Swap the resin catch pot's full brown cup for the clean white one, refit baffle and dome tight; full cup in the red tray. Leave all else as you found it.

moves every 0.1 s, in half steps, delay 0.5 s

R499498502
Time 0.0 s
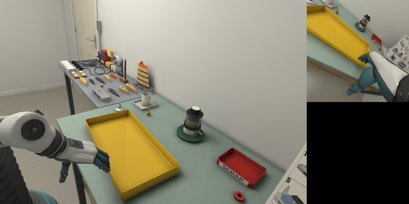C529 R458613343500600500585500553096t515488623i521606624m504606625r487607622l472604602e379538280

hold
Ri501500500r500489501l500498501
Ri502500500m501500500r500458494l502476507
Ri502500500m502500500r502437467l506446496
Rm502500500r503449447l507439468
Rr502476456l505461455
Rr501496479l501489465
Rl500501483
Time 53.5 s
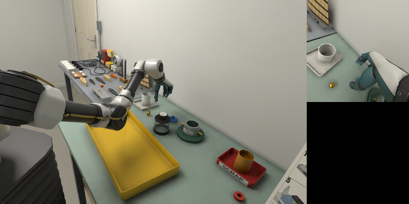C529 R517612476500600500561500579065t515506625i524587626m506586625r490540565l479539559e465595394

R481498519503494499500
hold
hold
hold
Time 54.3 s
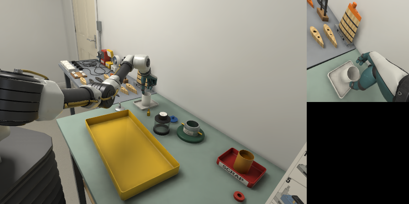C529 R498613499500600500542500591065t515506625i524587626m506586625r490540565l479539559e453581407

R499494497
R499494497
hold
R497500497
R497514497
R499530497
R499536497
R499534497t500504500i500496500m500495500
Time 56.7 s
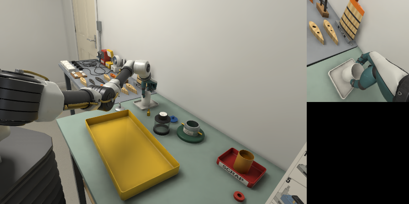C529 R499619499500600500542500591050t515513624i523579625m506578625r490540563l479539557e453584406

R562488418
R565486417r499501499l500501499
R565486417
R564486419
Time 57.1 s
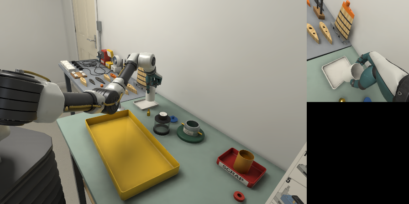C529 R506608490500600500542500591050t515513625i523578626m506577625r491540560l479540554e460586402

R567486417r500501499l500501499
R565486417
R565486417
R564488419r500502499
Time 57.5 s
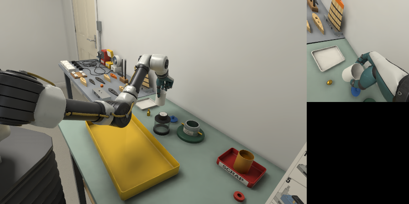C529 R521605473500600500542500591050t515513625i524578625m506577625r490540558l479540552e473593391

R565488417
R564488419
R557488429
R546494442
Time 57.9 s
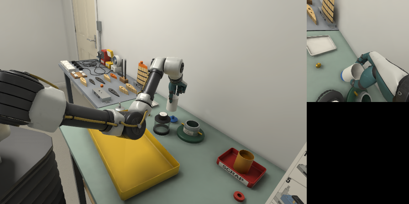C529 R536603456500600500542500591050t515513625i524578625m506577625r490541557l478541551e486593376

R528508463
R512518479
R503514492
R499502497
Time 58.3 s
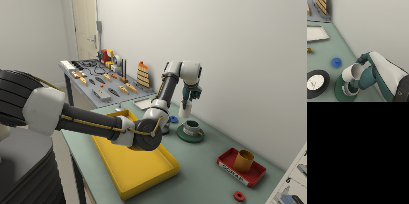C529 R550602439500600500542500591050t515513625i524578625m506577625r490543556l478541551e499588358

hold
hold
R496510499
R496526499
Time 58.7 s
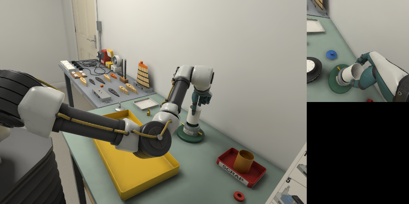C529 R557604430500600500542500591050t515513625i524578625m506577625r490543556l478541551e503584348

R496540499
R498542499t502513499
R498540499
R496534499
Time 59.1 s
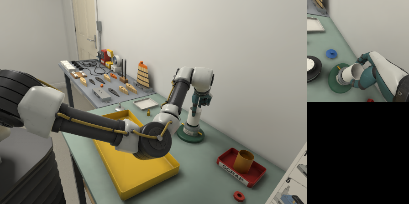C529 R558604430500600500542500591050t515513625i524578625m506577625r490543556l478541551e503584348

R496526499
R496516499
hold
hold
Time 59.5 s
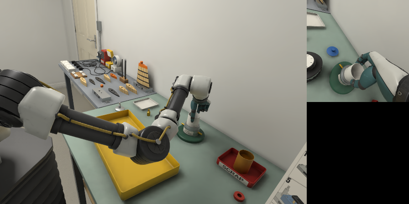C529 R558614431500600500542500591050t515513625i524578625m506577625r490543556l478541551e502587347

Rt500509499i499495499m500496499
R498496499t500503500i500498500m500498500
Rt500499500i500501500m500501500
R497494497t500497500i500503500m500503500
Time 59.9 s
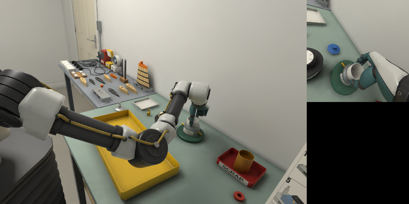C529 R558619431500600500542500591050t516513625i524578625m506577625r490543556l478541551e501590346

R497480497t500495500i500505500m500505500
R496462499i500507500m500507500r500498504l500500503
R496448501t500499500i500504500m500505500l500499503
R491448507t499507500i500493500m500493500r500498509l501498508
R477462528t499512500i500488500m500488500r500499507
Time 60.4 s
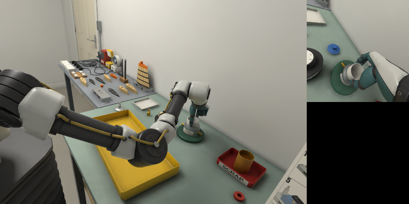C529 R558619431500600500542500591051t516512625i524578625m506578625r490543556l478541551e501590346

R461480550t499512500i500488500m500488500
R450494571t500511500i500489500m500490500
R441500585t500509500i500494500m500495500
R438512586t500503500i500496500m500496500
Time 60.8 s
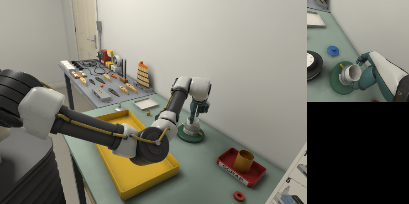C529 R557613431500600500542500591062t516507625i524585625m506584625r490541559l478541553e502588347

R443528580m500499500
R456550561t501504498i499496499m500496499r500500499l500500499
R470566538t500501500i500499500m500499500r500500501l500499500
R483562519t500505499i500498499m500498499r499500500
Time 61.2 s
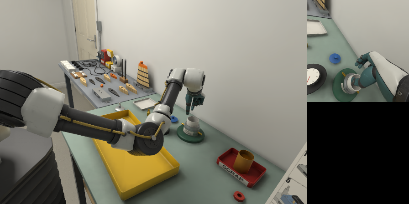C529 R551608440500600500542500591036t515520625i524571626m506571625r490540566l479539559e497591359

R494544506t500507499i500497499m500497499r500500497l500500498
R498520499t500501500i500501500m500501500r500500501l500501500
Rt500498501m500502501r500500501l500500501
R496496499
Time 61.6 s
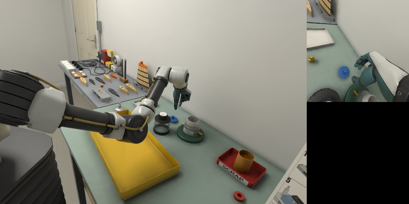C529 R539615457500600500542500591027t515525624i524567625m506567625r490540566l479539559e486595375

hold
R496498499
R498510499
R499524497
